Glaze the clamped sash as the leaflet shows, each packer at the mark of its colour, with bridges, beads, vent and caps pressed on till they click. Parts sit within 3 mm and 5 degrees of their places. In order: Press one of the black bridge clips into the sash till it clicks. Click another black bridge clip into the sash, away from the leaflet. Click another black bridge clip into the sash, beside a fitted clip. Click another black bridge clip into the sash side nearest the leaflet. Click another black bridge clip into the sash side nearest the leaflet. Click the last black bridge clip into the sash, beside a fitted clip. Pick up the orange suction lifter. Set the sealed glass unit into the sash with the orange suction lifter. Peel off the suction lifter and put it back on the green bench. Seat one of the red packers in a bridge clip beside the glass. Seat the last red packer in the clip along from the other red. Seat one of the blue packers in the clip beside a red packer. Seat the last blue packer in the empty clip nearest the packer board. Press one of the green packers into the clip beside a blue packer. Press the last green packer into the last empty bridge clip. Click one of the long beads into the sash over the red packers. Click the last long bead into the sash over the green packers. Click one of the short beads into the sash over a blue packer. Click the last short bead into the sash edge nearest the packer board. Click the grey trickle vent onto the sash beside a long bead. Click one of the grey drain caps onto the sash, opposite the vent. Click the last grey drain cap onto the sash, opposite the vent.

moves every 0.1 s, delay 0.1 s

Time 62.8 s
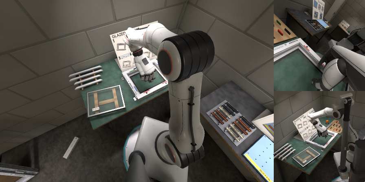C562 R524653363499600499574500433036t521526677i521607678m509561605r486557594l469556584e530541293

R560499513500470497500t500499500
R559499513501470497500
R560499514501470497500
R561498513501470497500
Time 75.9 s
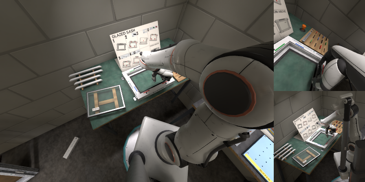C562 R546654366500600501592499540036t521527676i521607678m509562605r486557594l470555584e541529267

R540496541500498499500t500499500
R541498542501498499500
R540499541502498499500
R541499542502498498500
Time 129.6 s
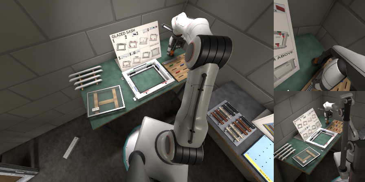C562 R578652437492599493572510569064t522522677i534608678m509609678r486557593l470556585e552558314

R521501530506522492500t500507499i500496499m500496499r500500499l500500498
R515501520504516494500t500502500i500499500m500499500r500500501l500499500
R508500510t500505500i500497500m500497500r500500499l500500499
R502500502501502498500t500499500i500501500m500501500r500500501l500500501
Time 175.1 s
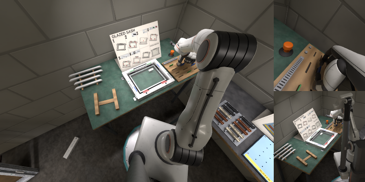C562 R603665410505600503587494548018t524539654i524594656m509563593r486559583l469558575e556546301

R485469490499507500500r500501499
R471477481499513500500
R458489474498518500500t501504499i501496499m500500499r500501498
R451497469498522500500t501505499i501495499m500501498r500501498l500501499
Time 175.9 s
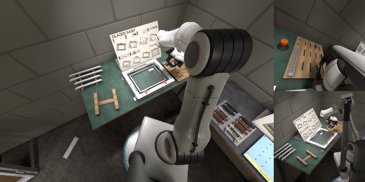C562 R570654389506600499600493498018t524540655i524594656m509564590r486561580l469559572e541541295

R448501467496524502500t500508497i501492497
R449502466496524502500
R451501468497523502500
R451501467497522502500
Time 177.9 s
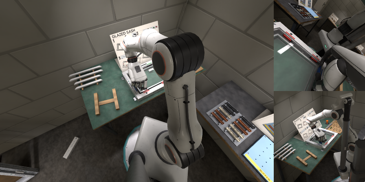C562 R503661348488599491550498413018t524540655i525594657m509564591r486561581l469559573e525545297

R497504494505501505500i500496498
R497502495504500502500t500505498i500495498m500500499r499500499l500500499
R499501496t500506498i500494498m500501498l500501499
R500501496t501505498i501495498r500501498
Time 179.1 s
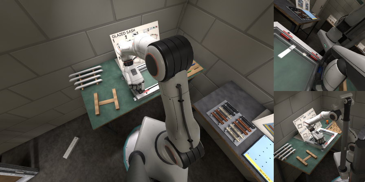C562 R501665346503600493549492413018t524540655i524594656m509564591r486561581l469559573e519549299

Rt499499500i500501500m500499501r500499501l500499501
Rt499498500
Rt499497500i499503500
Rt499496500i499504500m500499505r500499503l501498503
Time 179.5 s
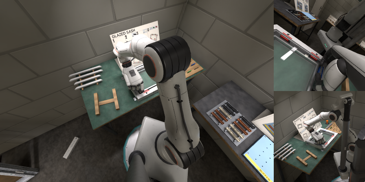C562 R501666346505600494549492413020t524538655i524596657m509563592r486560582l468558574e518549299

Rt500496500m500499508r500498506l501498505
Rm500500509r500499506l501500505
Rm500500508r500500505l501500504
Rr500501504l500500504
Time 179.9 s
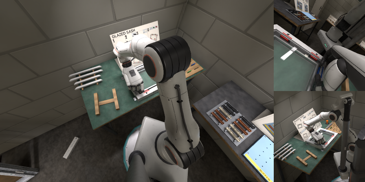C562 R501666346505600494549492413025t523534655i523599657m509562602r486558588l469557580e518549299

R500497499t500499500i500501500m500500503r500500503
R501489499t497496505i498506506m500500502r500500503l500500502
R501482499t497496505r500499502l501500502
R501486499
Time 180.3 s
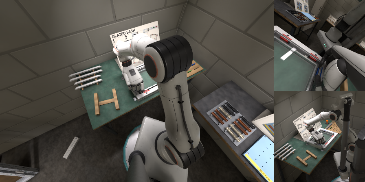C562 R501661346505600494549492413031t521530659i522604662m509562605r486558592l469556583e519547297

Rt500498502r500499501l501499501
Rt500499501r500499501
hold
R503498500500499500500t501500499i500499499
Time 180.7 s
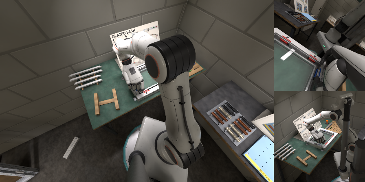C562 R501660346505600494549492413033t521529661i522605663m509562605r486557594l470556584e519547297

R514493506500495500500
R527489513500491500500t501501498
R541491520500486500500t500503500i500497500m500500499r500500499
R550496524500483500500t501502497i501498496m499500500r499500500
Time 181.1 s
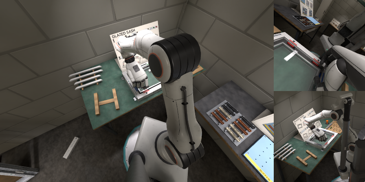C562 R512657352505600495560492421031t522530659i522603662m509562605r486557594l470556584e523545296

R554498526501481500500t500503500i500497499m500500499r500500499
R554499527501481499500t501500498i501500497m500500501r500500501
R555499527501481498500t500501501i500499500m501500500r501500500
R556499527501480498500t501504499i501495498m500500496r500501497l500501497
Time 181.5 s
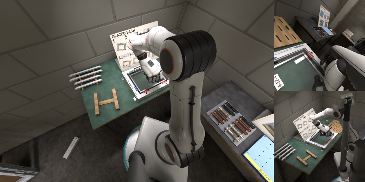C562 R536657364505600496580493441028t523532658i523601659m509562605r486557594l470555584e530543296

R554499527501480499500t500500499i500500499m499500500r499500500l500500501
R555499528501480499500t500503498i500497498m500500498r499500498l500500499
R556499527502481499500t500499497i500502498m500500503r500500502l500499502
R555498527502481499500
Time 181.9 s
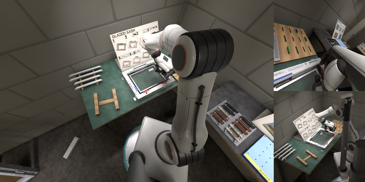C562 R559657376505600497594494467024t523534656i524598657m509562603r486557592l469556583e538541295

R555498527502481498500i500501500r500500502l501500501
R554498526502481498500
R555498526502480499500
R556498527502480499500
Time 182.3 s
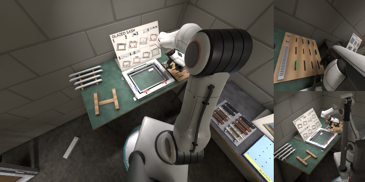C562 R583657388505600499600495497026t523533655i524599657m509562606r486557594l470555585e546541295

R554498527502481499500
R555498527502481499500
R555498527502481499500
R555499527502481499500
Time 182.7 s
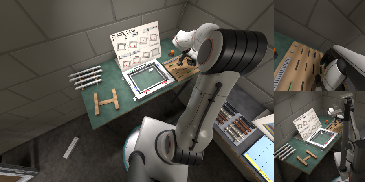C562 R607657401505600500597496526026t523533654i524599657m509562606r486557594l470555585e555543297

R551502525502482499500
R547506523502483499500
R533513516502488499500
R517516508503495499500
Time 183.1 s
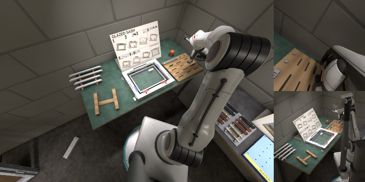C562 R626660410504600501588497548026t523533654i524599657m509562606r486557594l470555585e565549302

R506511503503498499500
hold
R500499500
hold
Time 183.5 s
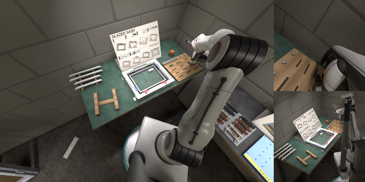C562 R628663411504600503587495549026t523533654i524599657m509562606r486557594l470555585e566550303

R500501499t501501500
R500507499
R500513499500501500500
R500516499
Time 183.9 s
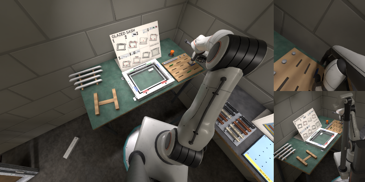C562 R628667411504600503587495549025t524534654i524599657m509562606r486557594l470555585e567551304

R499513499
R499508499
R500501499t500504500i500497500
Rt501509500i501491500
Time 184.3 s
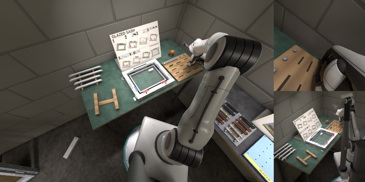C562 R628671411504600503587495549024t524535654i524599657m509562606r486557594l470555585e567553306

Rt500502500i500499499
Rt500502499i500498498m500500498r500500498l500500499
Rt500504498i501496497m500500495r500500496l500500496
Rt500507498i501493498r500500496l501500496
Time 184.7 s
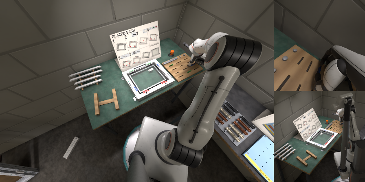C562 R628671411504600503587495549017t524539654i524595655m509562603r486557592l470556583e567553306

Rm500500495r500500496l501501496
Ri501493498m500500496r500500496l501501496
Rt501507498m500500496r500501496
Rm500500496r500501496l501501497
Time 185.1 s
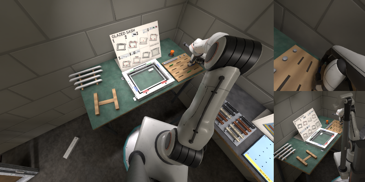C562 R628670411504600503587495549017t524540654i524595656m509562597r486557587l470557578e567553306

Rm500500496r500501496l500501497
Rm500500496r500501496l500501497
Rm500500496r500501496l500501497
hold
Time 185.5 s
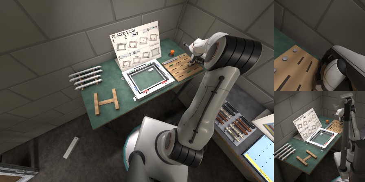C562 R628670411504600503587495549017t524540654i524595656m509562592r486558582l470558574e567553306

R500498499m500501497r499502498l500501498
R500493499
R500486499
R500475499m500501499r500502499
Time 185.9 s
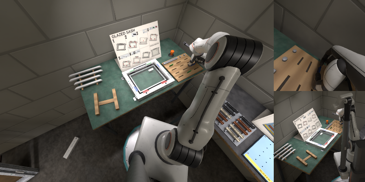C562 R628668411504600503587495549017t524540655i524595656m509563589r486560580l469559572e567551305

R497468499500499500500
R484468497498492501500
R469474495496484503500
R457484494494478505500
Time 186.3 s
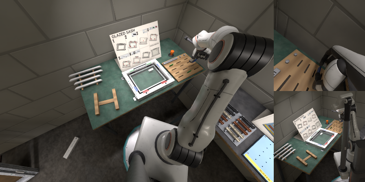C562 R621655410503600501581497559018t524540655i524595656m509564589r486561580l469559572e563545298

R450493494493474505500
R444497494493470504500
R442497493493470503500
R442498491495470502500
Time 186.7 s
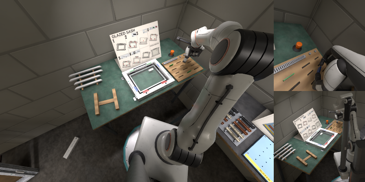C562 R597653407501600490549508587018t524540655i524595656m509564589r486561580l469559572e558540292

R441499491497469501500
R440500491499469500500
R440501490502470500500
R446502490504473501500
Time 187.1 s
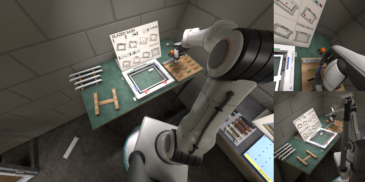C562 R572653404508599490506509599018t524540655i524595656m509564589r486561580l469559572e553536286

R452502490505475501500
R457502491506477501500
R461504492506480502500
R464506492505481503500
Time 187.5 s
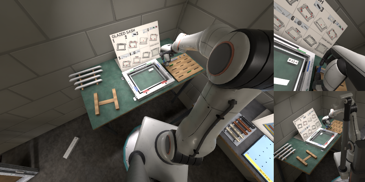C562 R552654401511599502470501596018t524540655i524595656m509564589r486561580l469559572e550534282

R469509493505483503500
R474514495505486503500
R483515496503491503500
R494508498
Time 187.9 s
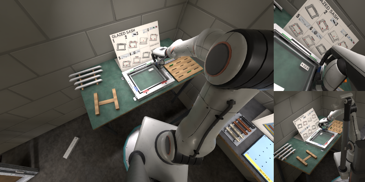C562 R541659399508599510451495587018t524540655i524595656m509564589r486561580l469559572e549535283

R499502499
R501499499500500501500
hold
R501500499499499499500
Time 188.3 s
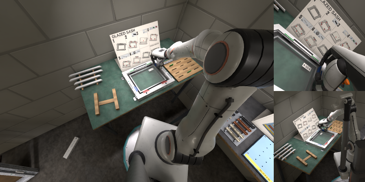C562 R541660399507599510451494587018t524540655i524595656m509564589r486561580l469559572e549535284

R501503499496499494500
R502505501494499492500
R504504503494499493500
R505504503495500496500
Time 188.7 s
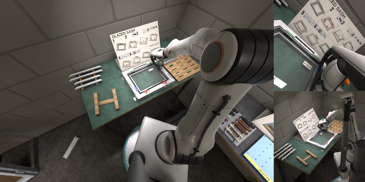C562 R542662400515599503449506586018t524540655i524595656m509564589r486561580l469559572e548536287

R504502503498501498500
R502501502
R501500502
R500500501501499501500
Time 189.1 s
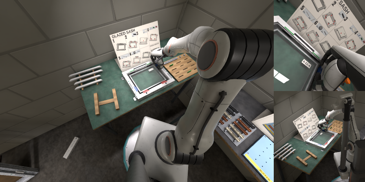C562 R543663401517599500450508586018t524539655i524594656m509564589r486561580l469559572e548538289

R499501499504499503500
R502502498506500505500
R505503498504500509500
R505503499501499512500t500506499i500497500
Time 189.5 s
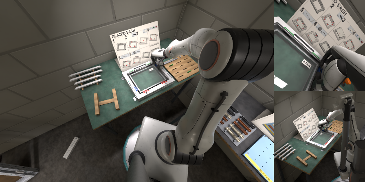C562 R543664401510599506449500586012t525543653i525588654m509564589r486561580l469559572e550537289

R505504501498500512500
R498497500500501495500t500506499
R496497499i500499500
Rt500508497i500497500
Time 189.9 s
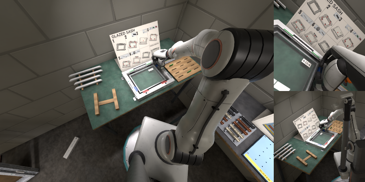C562 R543664401509599506449500586007t525547653i525586654m509564589r486561580l469559572e550537289

Rt500504499i500497500
Rt500501500i500500501m500500502r500499501l501500501
Rt500500501m500499504r500499502l501499502
Rt500498501i499503501m500499505r500498503l501498503
